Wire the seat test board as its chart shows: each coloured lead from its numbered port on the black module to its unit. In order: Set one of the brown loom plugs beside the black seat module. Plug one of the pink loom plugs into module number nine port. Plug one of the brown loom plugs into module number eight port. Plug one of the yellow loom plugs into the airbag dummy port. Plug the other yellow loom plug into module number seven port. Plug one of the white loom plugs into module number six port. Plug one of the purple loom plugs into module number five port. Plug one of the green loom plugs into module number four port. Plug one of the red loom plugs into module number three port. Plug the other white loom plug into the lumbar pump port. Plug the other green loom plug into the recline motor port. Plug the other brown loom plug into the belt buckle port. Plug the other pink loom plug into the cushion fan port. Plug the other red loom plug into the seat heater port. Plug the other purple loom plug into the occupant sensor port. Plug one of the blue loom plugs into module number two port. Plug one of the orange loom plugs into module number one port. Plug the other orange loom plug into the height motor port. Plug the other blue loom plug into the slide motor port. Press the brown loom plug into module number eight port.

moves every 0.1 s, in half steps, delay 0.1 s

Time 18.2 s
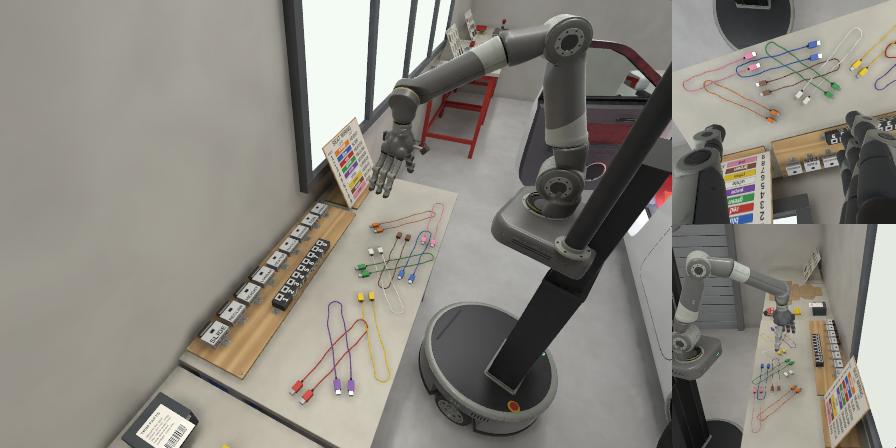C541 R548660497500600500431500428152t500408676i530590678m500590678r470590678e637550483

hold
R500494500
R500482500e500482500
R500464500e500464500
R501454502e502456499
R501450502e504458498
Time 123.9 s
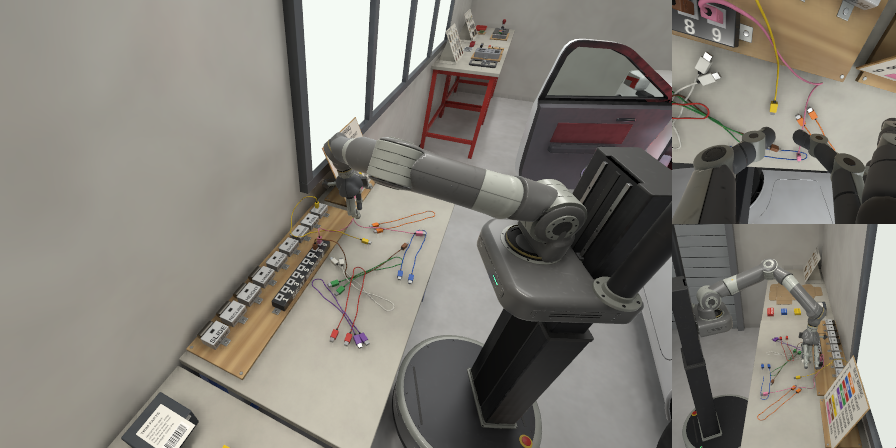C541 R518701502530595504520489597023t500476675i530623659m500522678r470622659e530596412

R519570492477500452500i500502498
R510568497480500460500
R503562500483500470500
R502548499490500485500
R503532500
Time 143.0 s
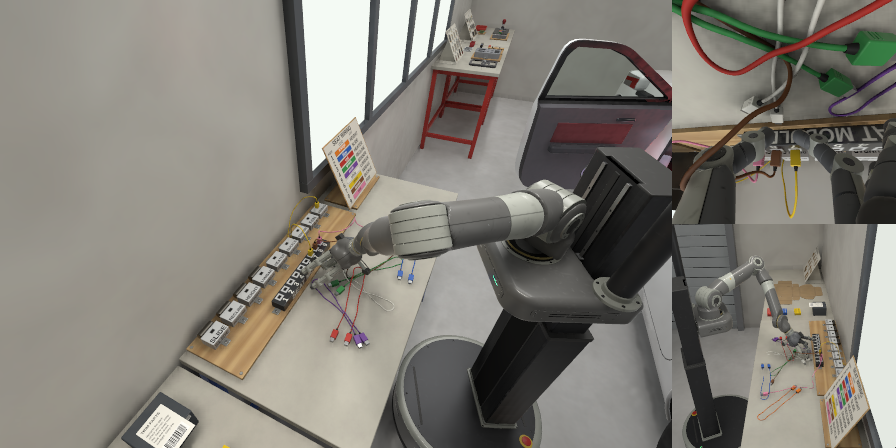C541 R492726464451577542435500424024t500475676i530624657m500522678r470625657e537603366

R505496503
hold
R500500500
hold
hold
hold
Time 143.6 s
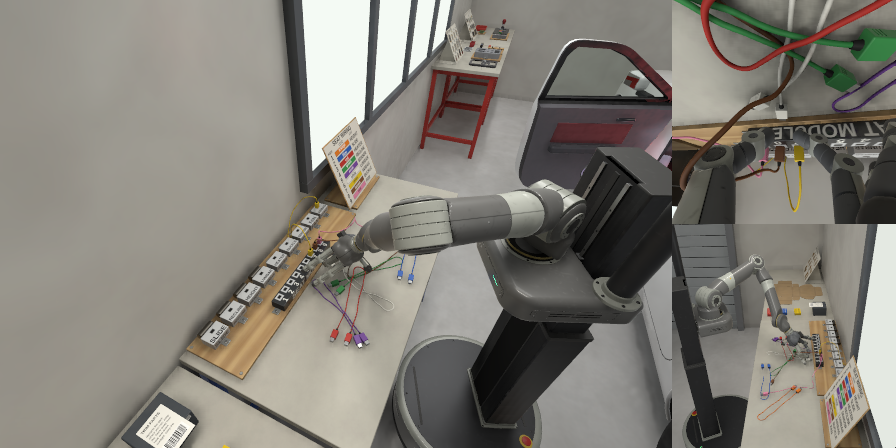C541 R493725465451577541436500424024t500475676i530624657m500522678r470625657e537602367

R504506502500490500500
R505514503500478500500
R507520505500470500500
R505522503498468501500
R504524505498474501500
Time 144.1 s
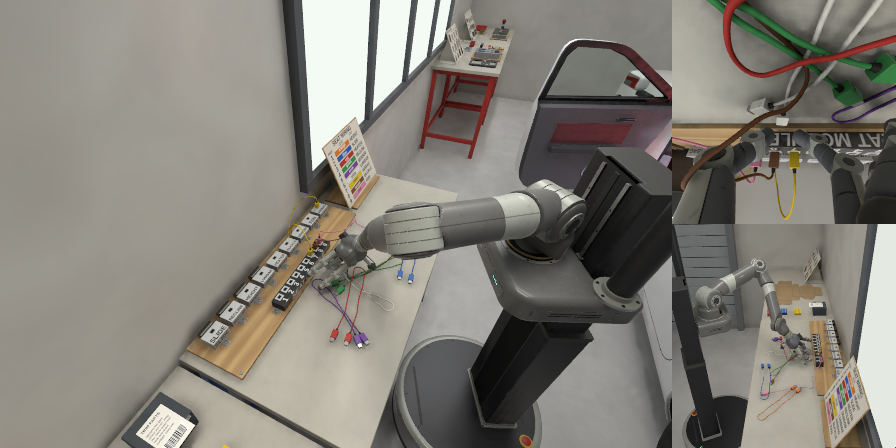C541 R494728465445577532450500414024t500475676i530624657m500522678r470625657e535607369

R503524503500482500500e489540514
R501520502500490500500e494532505
R500516500
hold
hold
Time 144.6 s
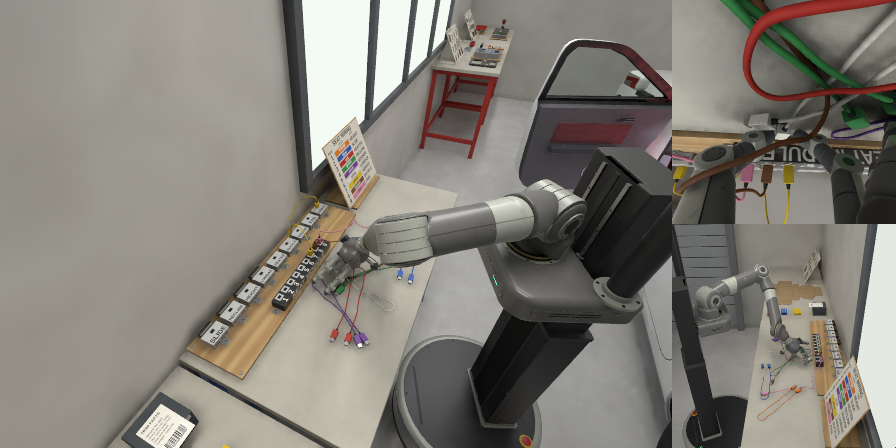C541 R494733465441577526460500408023t500476676i530624657m500522678r470625657e532616373

Rt500504500m500495500
Rt500505500
Rm500495500
Rt500505500m500494500
Rt500502499m500495498
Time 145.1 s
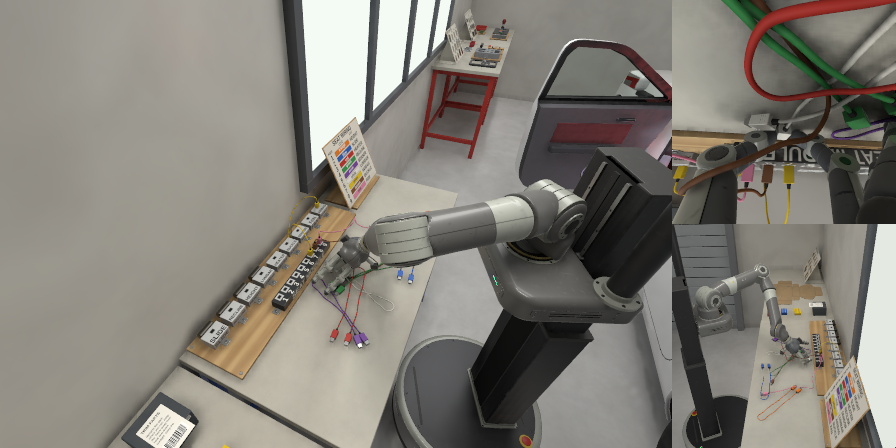C541 R494733465441577526460500408017t500479676i530624657m500518679r470625657e532616373

Rt500508497i500495504m500487495r500495504
Rt500514495i500493506m500480491r500493506
Rt500515494i500492506m500479491r500493506
Ri500492506r500492506
Ri500492506r500492506
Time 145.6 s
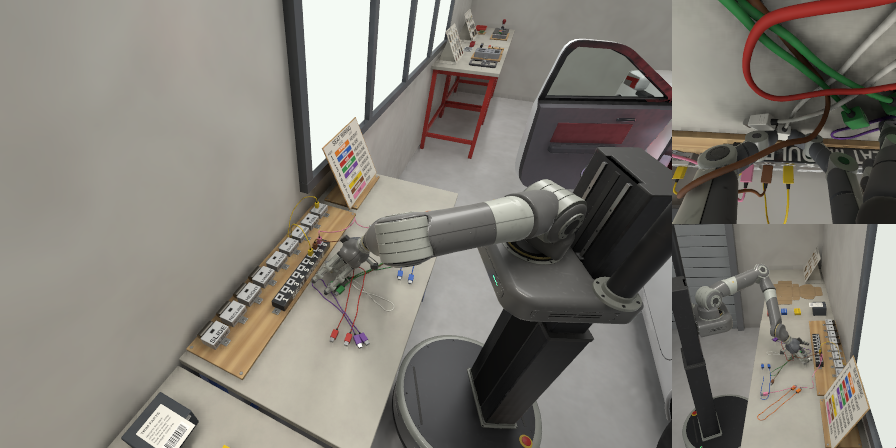C541 R494733465441577525460500408013t500480676i530620661m500516678r470618662e532616373

Ri500492506r500492506
Rr500492505
Ri500492506r500492505
R501498502r500492505
R505478496r500492505
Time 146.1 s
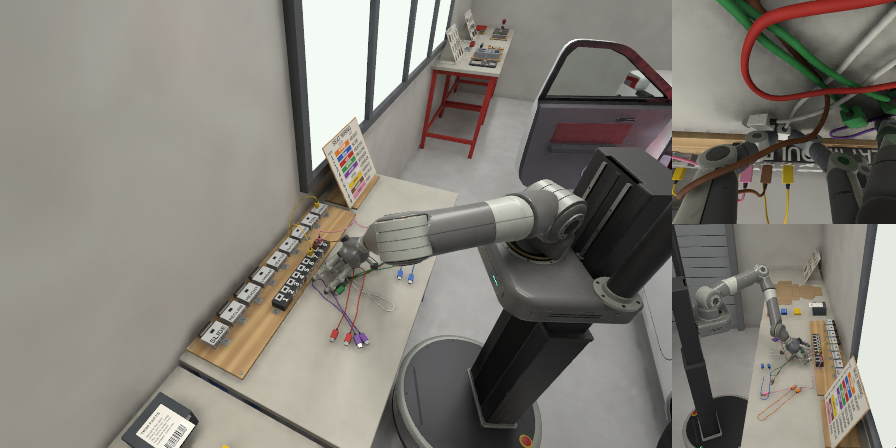C541 R494733465441577525460499408012t500480676i530618662m500516678r470607670e532615373

R509454492503498500500i500492505r500492504
R516428485503486495500t500512496i500492505m500482493r500495502e516438487
R523414481502470490500t500511496i500492505m500484494r500497501e516420497
R527418483503458485500t500512496i500492505m500482493r500496501e514418520
R530428486503450482500t500514495i500492505m500480492r500497501e513416536
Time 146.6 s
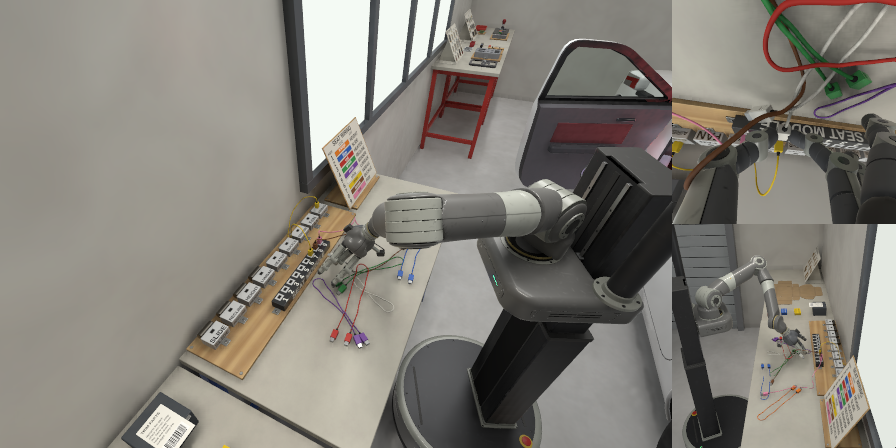C541 R499716461442579517475503403013t500480676i530605671m500516678r470597675e535602371

R530432486502446480500i500492504m500479491e516420541
R530432486502444480500
R529434485502444480500
R529434485502444480500i500497501
R529432485502444480500
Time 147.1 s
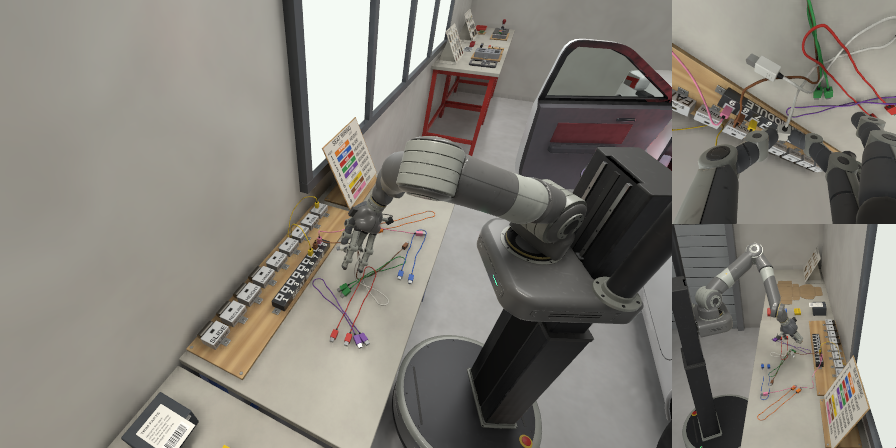C541 R506700456453588496522507403012t500480676i530596676m500516678r470595676e540580380

R527434486504444479500
R526434487504444479500
R524432485502444477500
R521430485502444477500e534460504
R521430485504444479500e531464500
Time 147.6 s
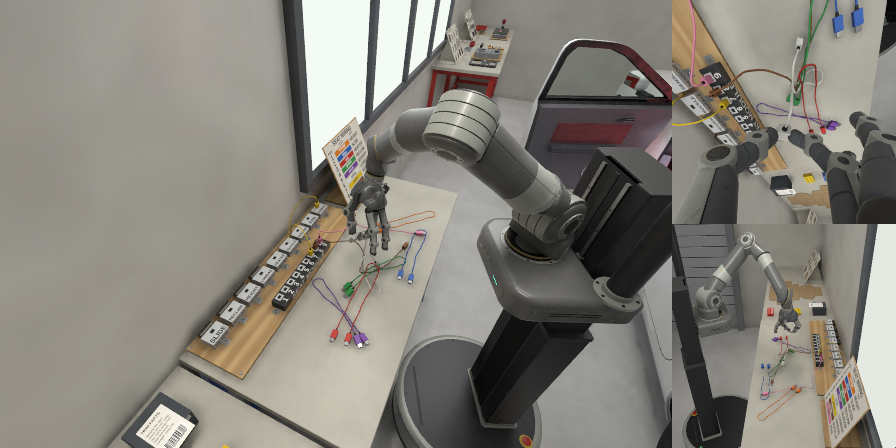C541 R515679451480596479573500432012t500480676i530594676m500516678r470594676e551562385

R519430485504444479500
R516430485504446479500
R516430485504446479500
R516432485504446479500
R514436486502450480500
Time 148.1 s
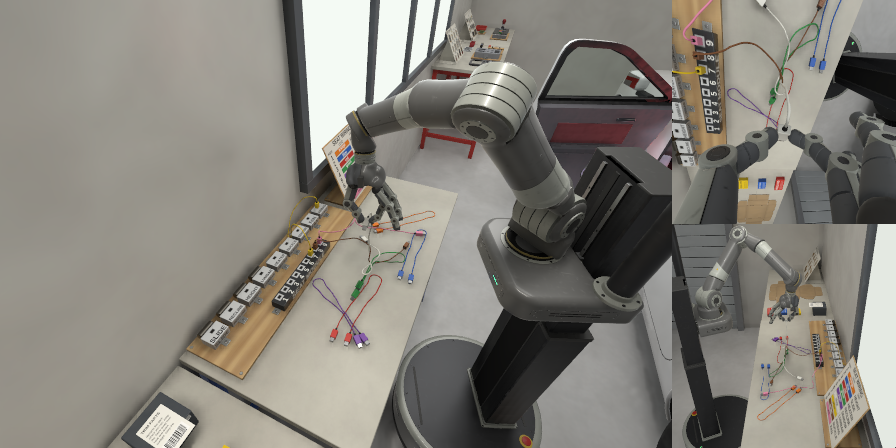C541 R521660447509598481596486477012t500480676i530594676m500516678r470594676e561552384

R513446487502456483500
R508460491501468486500
R506474495501480492500
R503488497499490496500
hold
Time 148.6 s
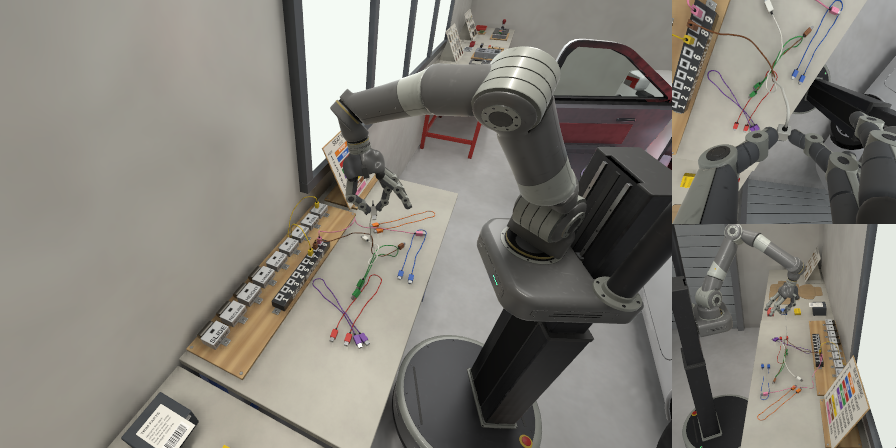C541 R524649444525596488597476507012t500480676i530594676m500516678r470594676e568547383

hold
hold
hold
hold
hold
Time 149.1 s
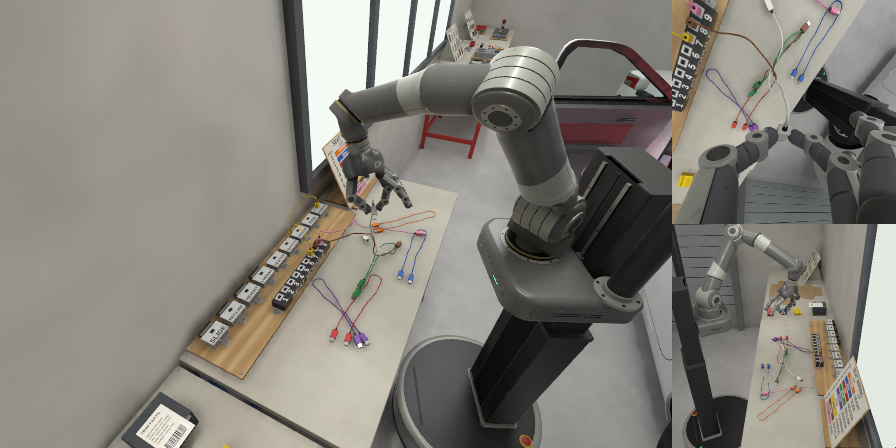C541 R524649444526596488596475508012t500480676i530594676m500516678r470594676e567547384

hold
hold
hold
hold
hold
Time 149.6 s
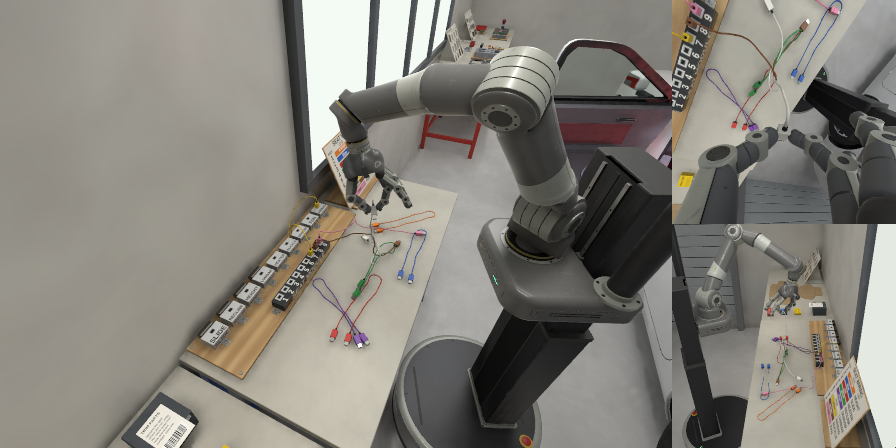C541 R524649444526596488596475508012t500480676i530594676m500516678r470594676e567547384

hold
hold
hold
hold
hold
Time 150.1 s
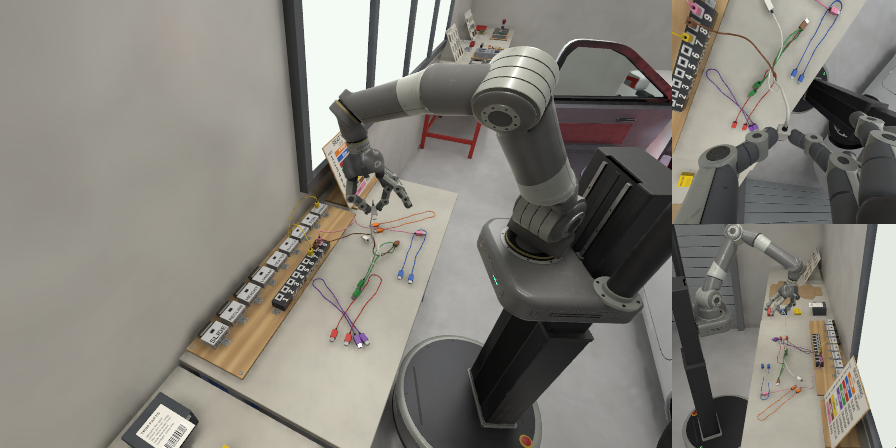C541 R524649444526596488596475508012t500480676i530594676m500516678r470594676e567547384

hold
hold
hold
hold
hold
hold
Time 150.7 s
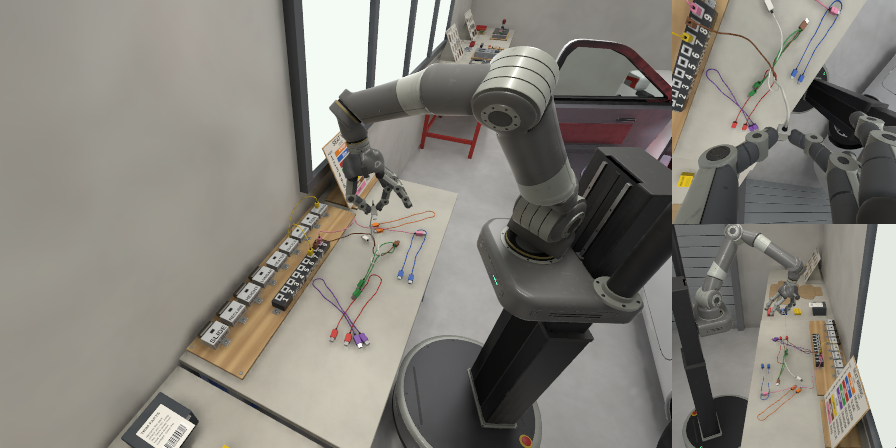C541 R524649444526596488596475508012t500480676i530594676m500516678r470594676e567547384

hold
hold
hold
hold
hold
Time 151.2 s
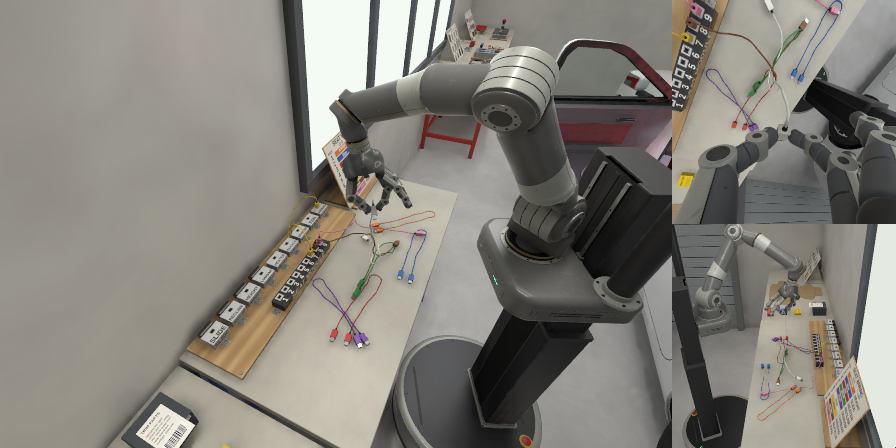C541 R524649444526596488596475508012t500480676i530594676m500516678r470594676e567547384

hold
R497502503
R486514511
R472530523503498500500
R458546534512484508500
R447556540522470518500
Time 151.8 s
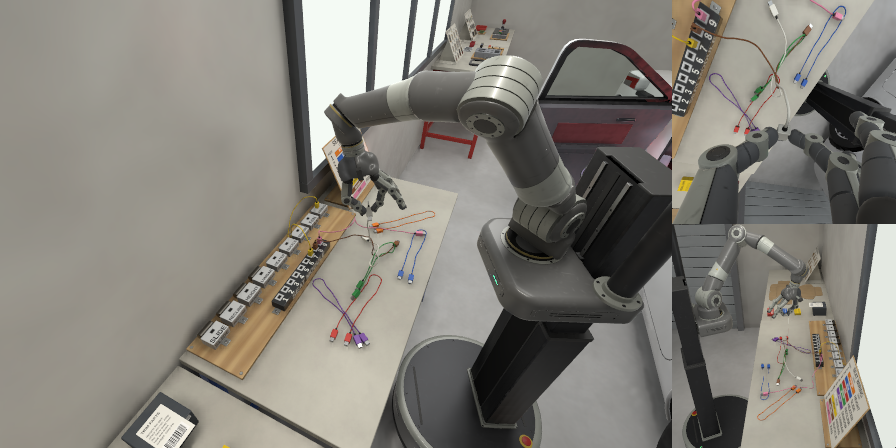C541 R520654448526596490596475510012t500480676i530594676m500516678r470594676e563551385

R447560540527464524500
R448560537530462524500
R443560531531460526500
R439560523531460526500
R439560513531460526500
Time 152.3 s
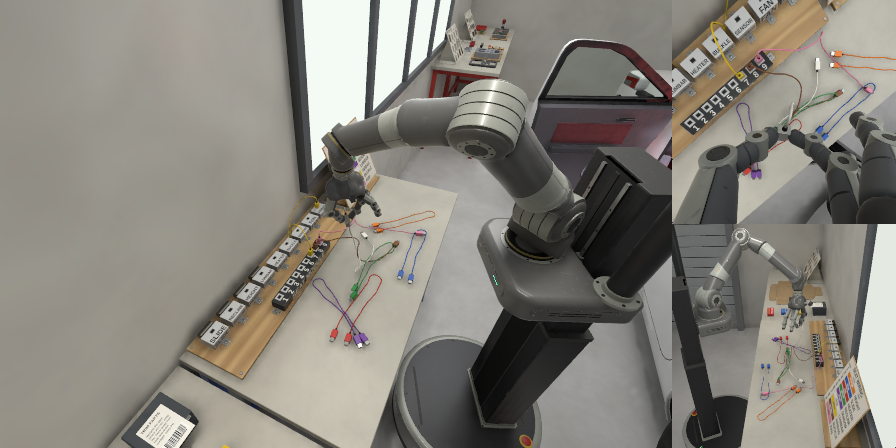C541 R506669458507598517592487536012t500480676i530594676m500516678r470594676e558557379

R438562506531462526500
R439558501529464526500
R442552495527466524500
R451548496525468521500
R456544497522472518500
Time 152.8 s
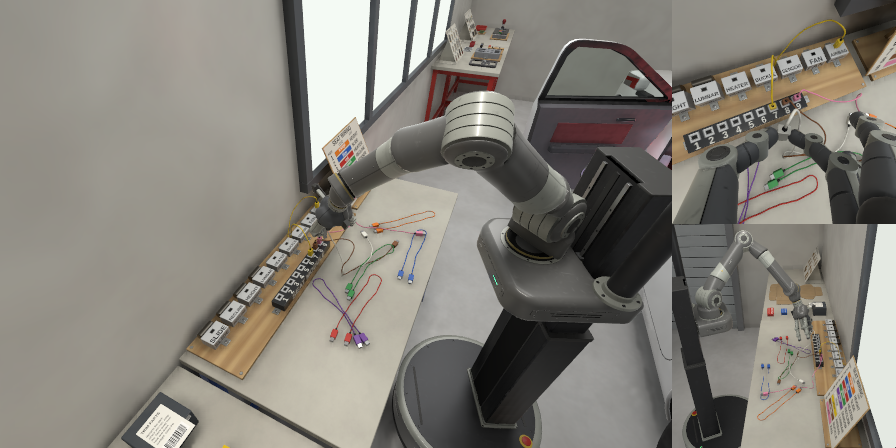C541 R487687460473588540574492566012t500480676i530594676m500516678r470594676e555561377

R460540499521474516500
R458542498521472519500e479498594
R455548498522468521500e466522582
R454558494522468521500e454548561
R461566496517476517500e448562544
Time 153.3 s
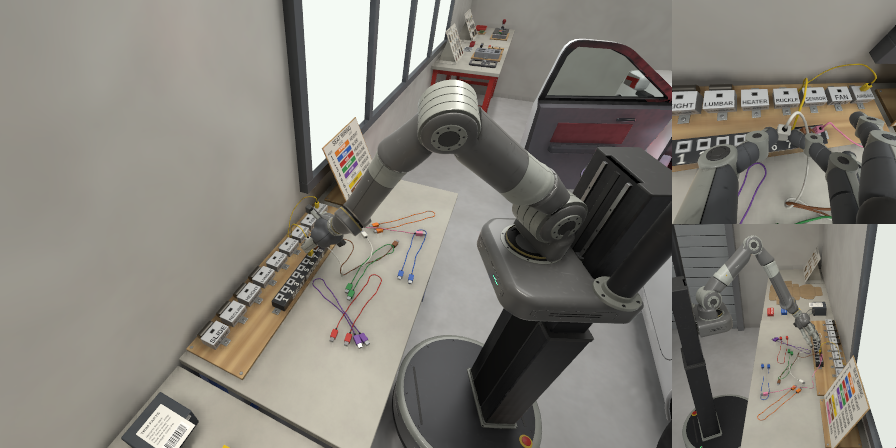C541 R474700461449572547556486582012t500480676i530594676m500516678r470594676e548563395

R473568501509484511500e453566531
R484552505503492507500
R491532502
R497512500
Rt500510496m500485494r500499501
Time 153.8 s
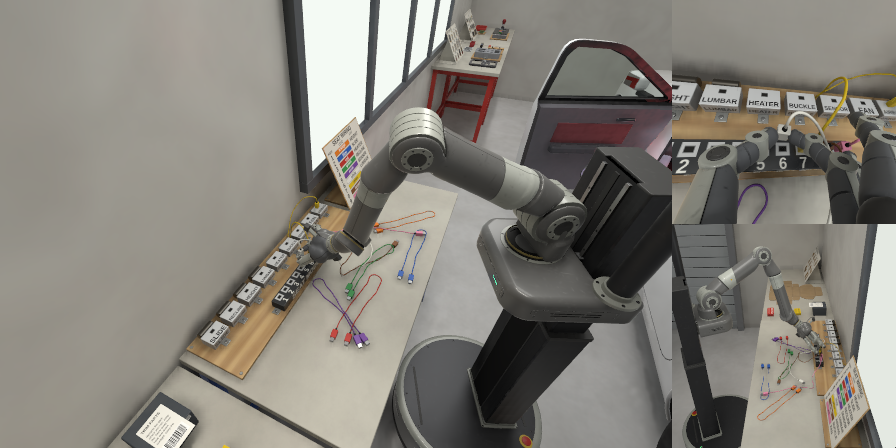C541 R468714461440565546549485586012t500480676i530594676m500516678r470595676e537577402

R500500500t500509497m500487495
Rt500510496m500485494
Rt500511496m500483493
Rt500513495m500481492r500499500
Rt500512496m500483494
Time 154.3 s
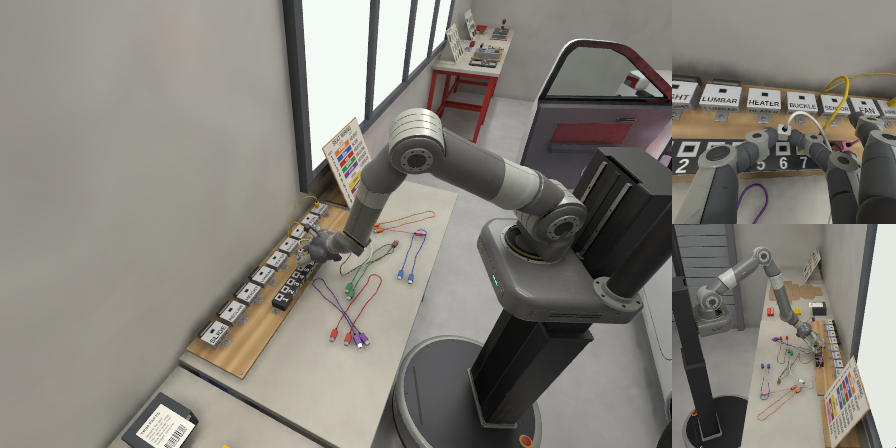C541 R468714461440565546549485586013t500480676i530594676m500516678r470595676e537578402

Rt500507497m500490496
Rt500507498m500491497
hold
R501500502500498500500
R508504504501492502500
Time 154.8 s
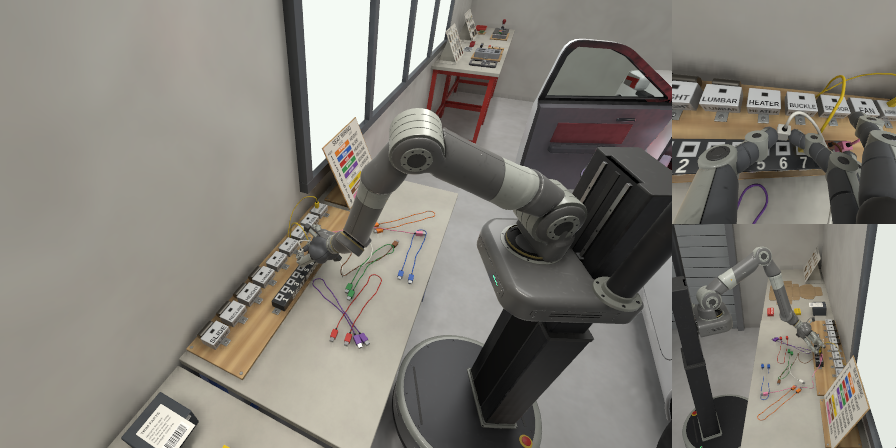C541 R468714461439565546549485586013t500479676i530594676m500516678r470595676e537578402

R515508506501484504500t500508497m500489496
R519508508501482504500t500509496m500487495
R518510506501484504500t500511496m500485494
R510512500t500512495m500483493
R503514497t500513495m500481492
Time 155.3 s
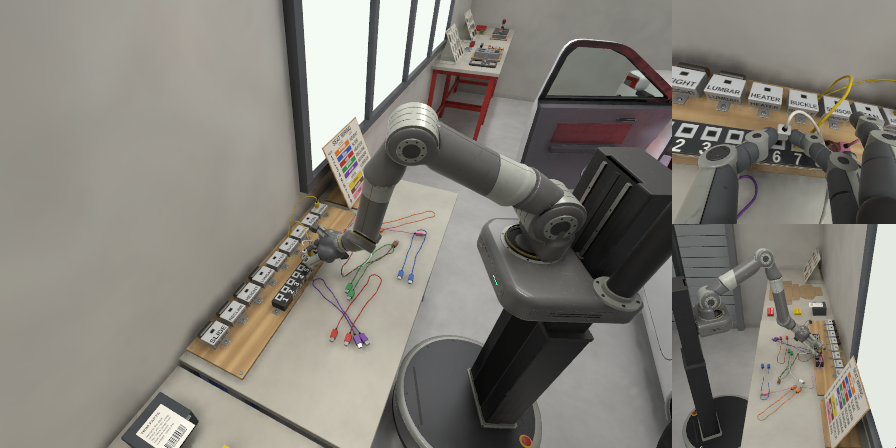C541 R472716462432563539538484591013t500480676i530594676m500516678r470595676e537578411

R500510500t500512495m500483493
R501510502t500507497m500489496r500499501
R501510502t500507498m500490497
R500510500
R500508500
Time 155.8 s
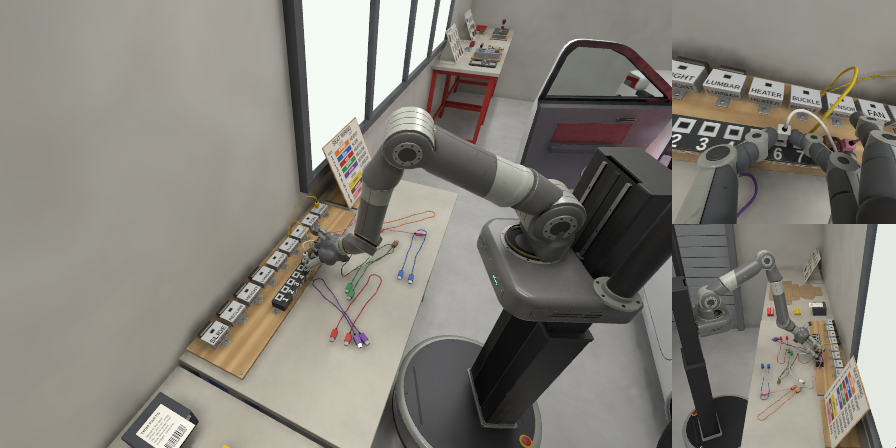C541 R472719462432562539537484591013t500479676i530594676m500516678r470595676e536581412

R500508500t500508497m500489496
R500508500t500509497m500487495
R500508500t500511496m500485494
Rt500512495m500483493
Rt500513495m500482492
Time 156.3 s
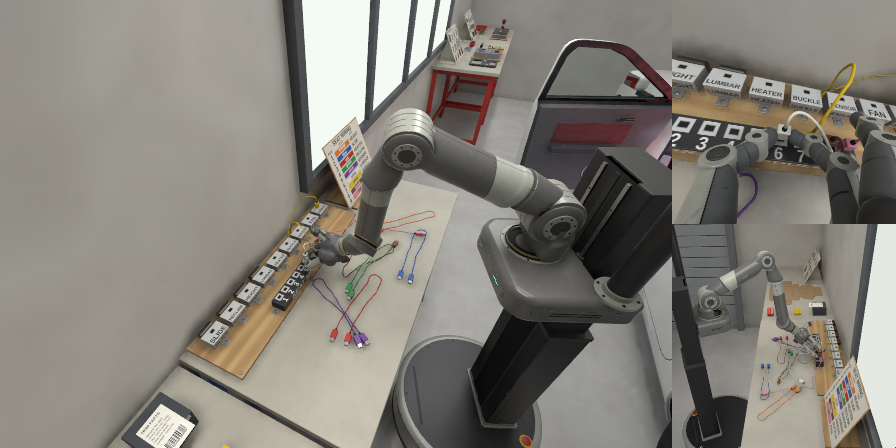C541 R472719462432562539538484591013t500480676i530594676m500515678r470594677e535582412

Rt500514494m500480491
hold
R498508501t500517493i500501500m500475489r500501499
R497514500502508499500t500523490m500467483
R496520498502516499500m500466482
R494524499500514497500t500524489
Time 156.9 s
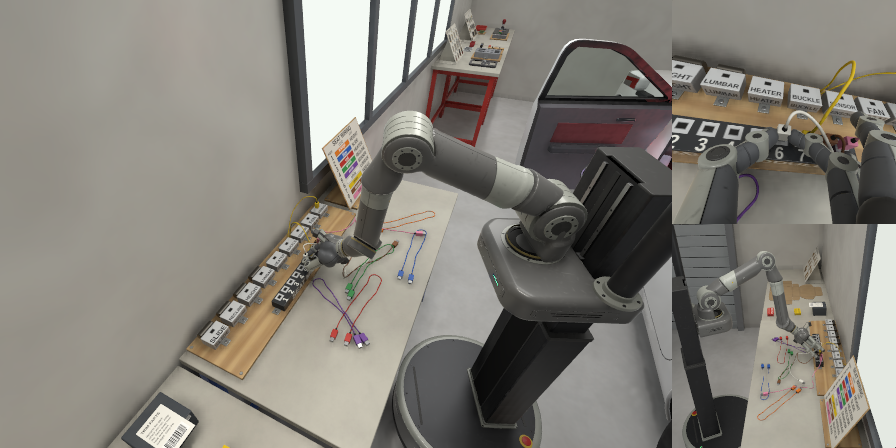C541 R472720461433562542541484590011t500480675i530595676m500515677r470595676e535582410

R497524503500510497500
R498528504500506497500
R497530505
R497528505
hold
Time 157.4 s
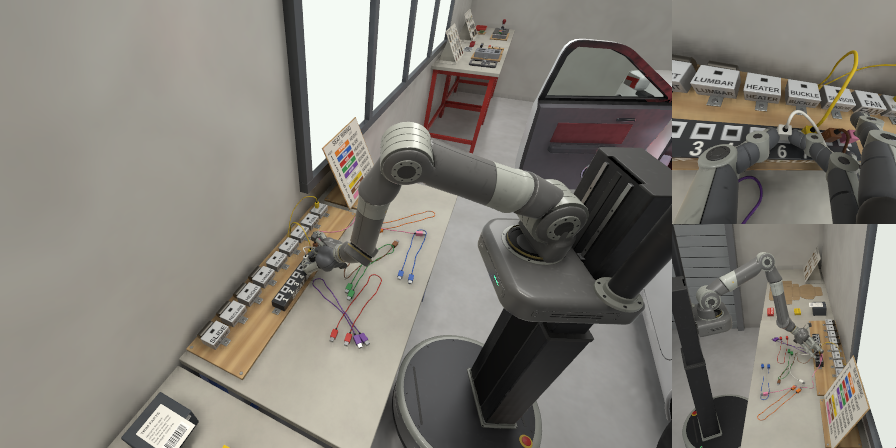C541 R472722461436562546546482587011t500482675i530595676m500516677r470595676e533586405

hold
R497510503
R498500501t500521491
R498500501t500516494i500507496m500473488r500507497
R498500501t500505498i500517491m500490496r500516491
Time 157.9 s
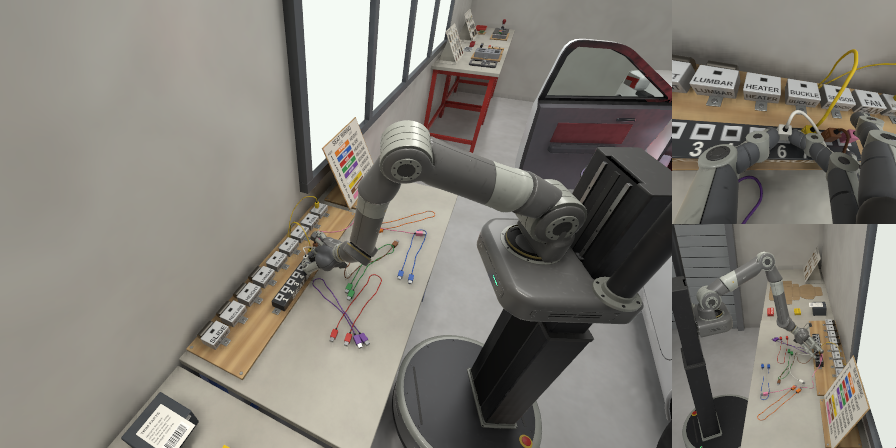C541 R472722461437562546546482587011t500482675i530595676m500516677r470596676e534585405

R499500498t500497501i500522486m500502500r500524485
Rt500496501i500520486m500504501r500520486
Ri500514489m500504500r500513490
Rt500497501i500509493r500508494
R505494496t500499500i500505496m500503500
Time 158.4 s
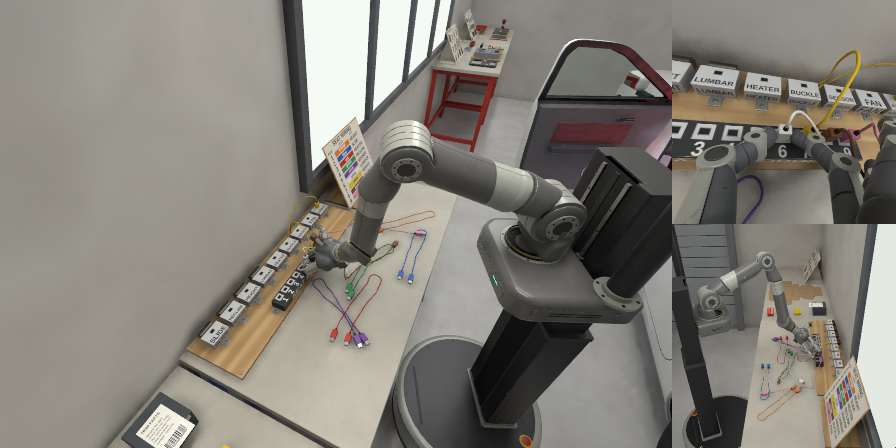C541 R472722461437563546546482587018t500478676i530621659m500519678r470621659e534585405

R515484490t500498500m500506501
R526474481m500504501
R534464475m500501500
R541444477e533444474
R542424479499500498500e549424478
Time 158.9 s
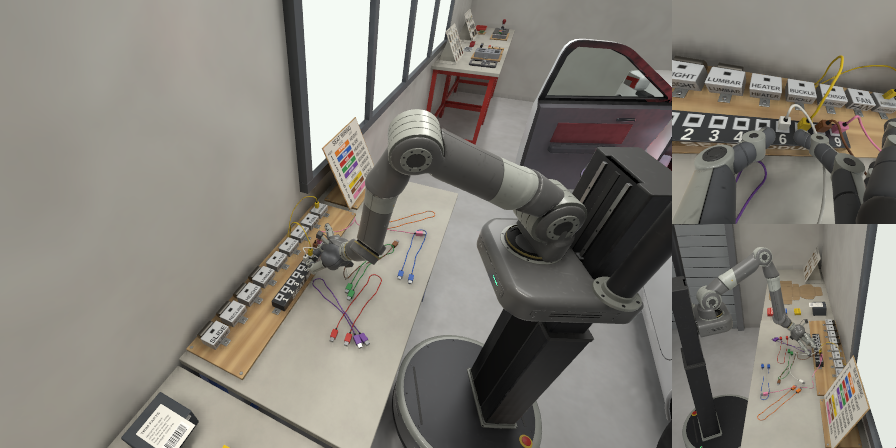C541 R478715456437563546546482587024t500476676i530625657m500523678r470625657e537578402

R543426470489502486500e569404496
R542438466477504472500e583396513
R539456456470504466500
R539478443465504464500
R537492431467506462500
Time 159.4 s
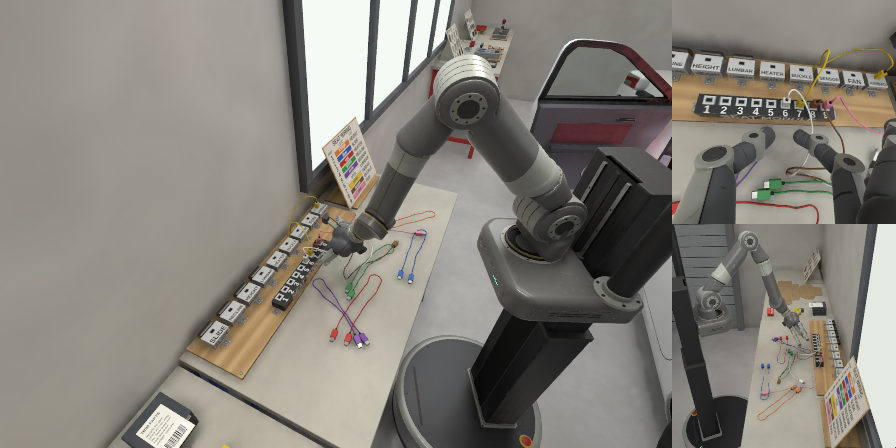C541 R491699446452581535546489588024t500476676i530625657m500523678r470625657e555554401

R533502427466508461500
R532510425463510461500
R535512425463514461500
R535514423463518458500
R535516420463522458500e470526498
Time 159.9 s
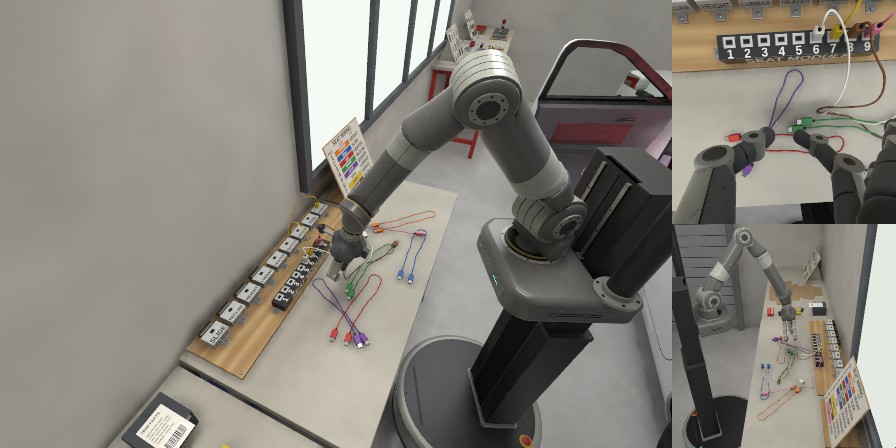C541 R500701427483598510552500585024t500476676i530625657m500523678r470625657e560551394

R535516420464522459500e466530512
R537516421463518458500
R537520421462514456500
R534530424462512456500
R531542434462508456500
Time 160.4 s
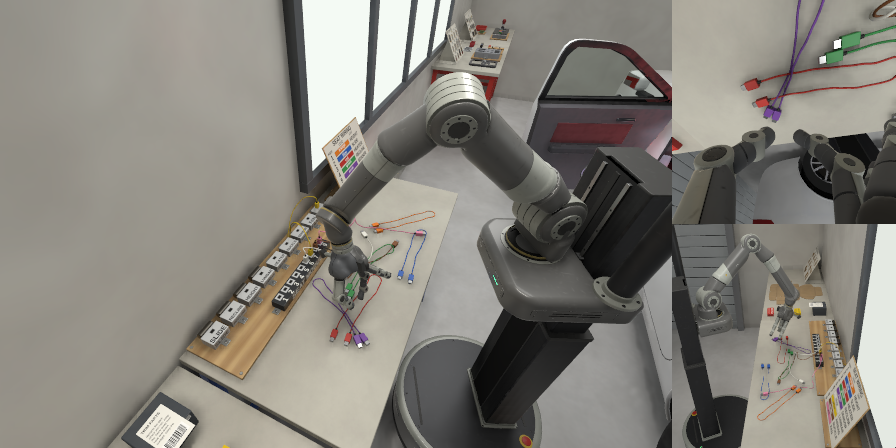C541 R512706402524593474569503573024t500476676i530625657m500523678r470625657e551560395

R520558458467506462500
R508564481475504472500
R502554493485502484500
R502536499
R502516499
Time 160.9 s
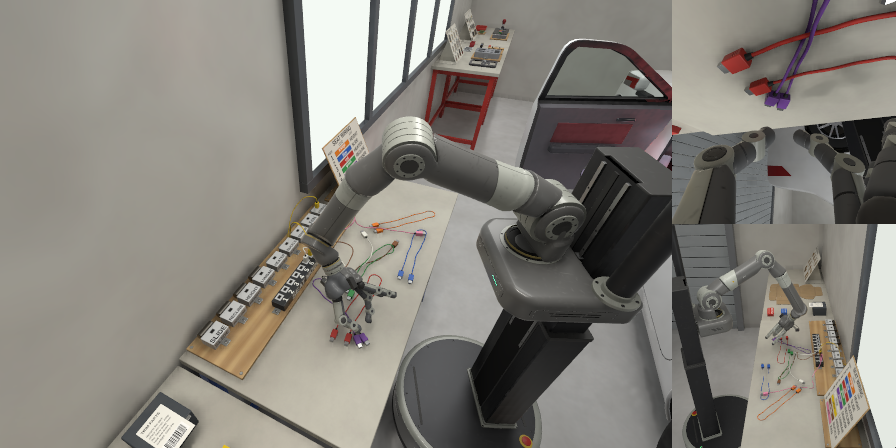C541 R516719393545577454572500570024t500476676i530625657m500523678r470625657e535583404

hold
hold
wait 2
R505510503
R509520508
R512526511
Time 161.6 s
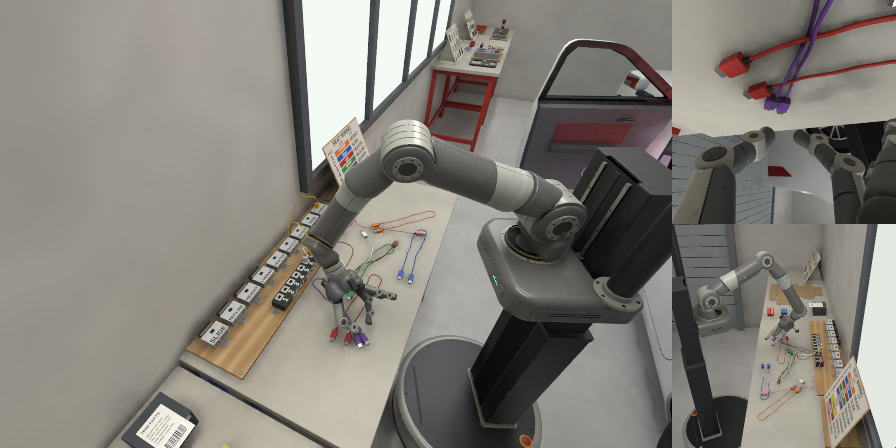C541 R517721393545577454572500569024t500476676i530625657m500523678r470625657e534585404

R510526510
R508526507
R503524503
R501516502
R500510500
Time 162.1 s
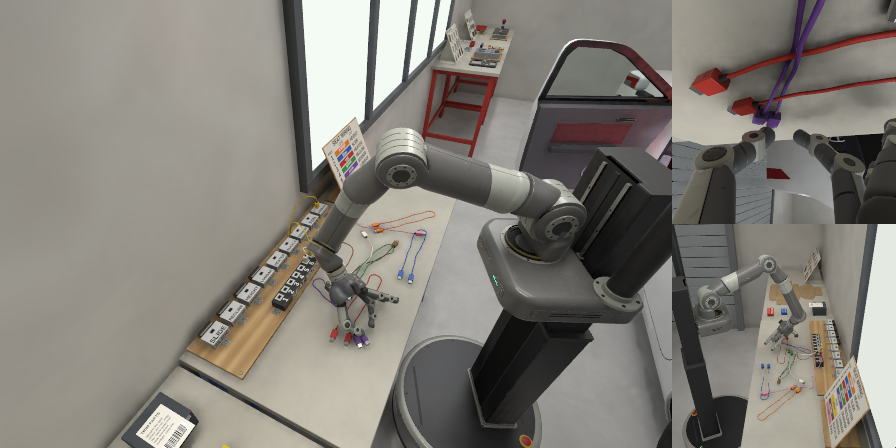C541 R519729396545576453572500569024t500476676i530625657m500523678r470625657e532590406

hold
hold
R504500502
R509500505
R513500510
